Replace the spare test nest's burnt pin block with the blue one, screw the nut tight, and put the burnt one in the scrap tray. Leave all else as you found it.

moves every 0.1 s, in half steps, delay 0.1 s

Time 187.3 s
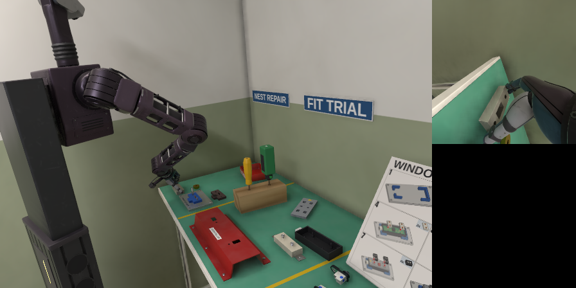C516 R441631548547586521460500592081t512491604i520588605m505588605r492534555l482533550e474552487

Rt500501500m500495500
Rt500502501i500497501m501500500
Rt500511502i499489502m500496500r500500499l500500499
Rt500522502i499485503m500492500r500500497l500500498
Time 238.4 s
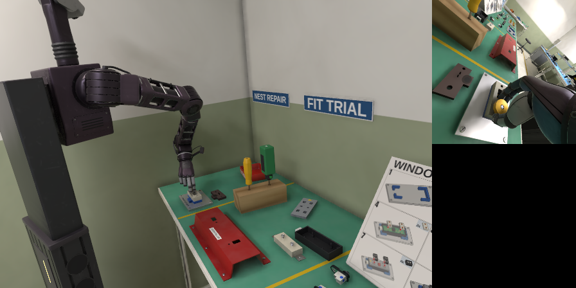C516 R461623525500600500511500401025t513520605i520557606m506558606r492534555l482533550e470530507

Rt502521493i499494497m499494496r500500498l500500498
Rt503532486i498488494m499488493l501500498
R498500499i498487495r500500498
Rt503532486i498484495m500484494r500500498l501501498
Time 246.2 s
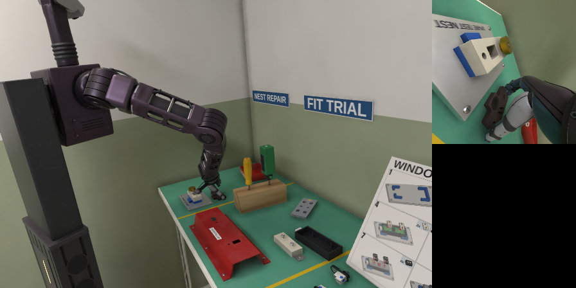C516 R487633526541588523458496591077t512494604i520584605m505584605r492534555l482533550e490544453

Rt501520502i500489502l501500498
Ri499488501m500491500r500500498l501500498
R499500502r500500498
R499496502r500500498l500500498
R499486502
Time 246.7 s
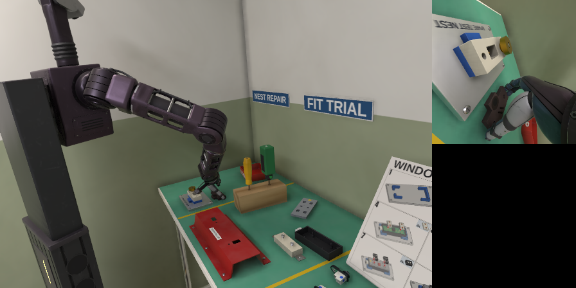C516 R487632526541588523458496591075t512495605i520583605m505582605r492534551l483533547e490543453

R499470502r499500498l500500498
R499452502e518456504
R501436510500502500500e523440512
R506428525500506500500m501496500r500501498l500501498
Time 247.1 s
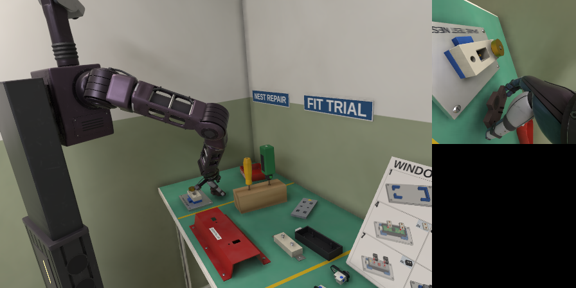C516 R487627526541588522458496591073t512496605i520584605m505580605r492534549l482533545e492539453

R515450554500512500500
R525474584500516500500
R531492602498520499500
R531496602498520499500
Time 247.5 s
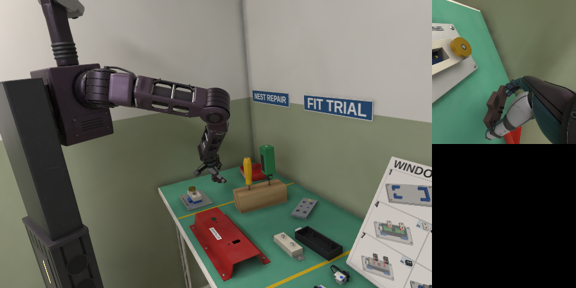C516 R490617536543588520465496594073t512496605i520584605m505580605r492535547l482534543e494530462

R527498592500520500500
R524498579500516500500t502519501i499487502m500495500r500501500l500501500
R517504556501512498500e475504560
R510508537501508498500e479508537
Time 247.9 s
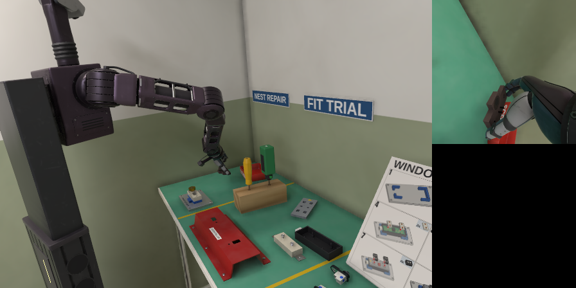C516 R497617554545589513478497597073t512497605i520584605m505580605r492535547l482534543e489530480

R503506518e488510519
Re495504508
hold
hold
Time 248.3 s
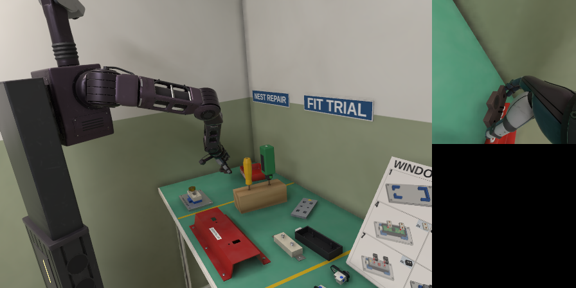C516 R499618559545588511481497598073t513497605i521584605m505580605r492536547l482535543e486531485

hold
B503498500
B513492500
R500500500 B527484499
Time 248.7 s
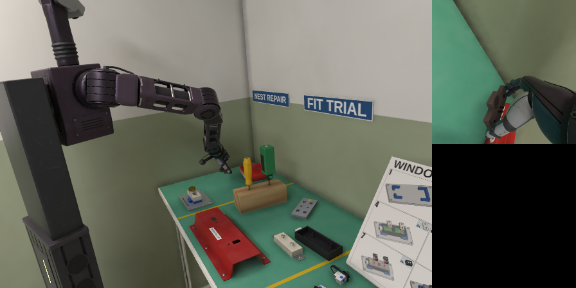C516 R499618559546588512481497598073t513497605i521584605m505580605r492536547l482535543e487531486

B539477499
B546473499
B547473499
B543475499
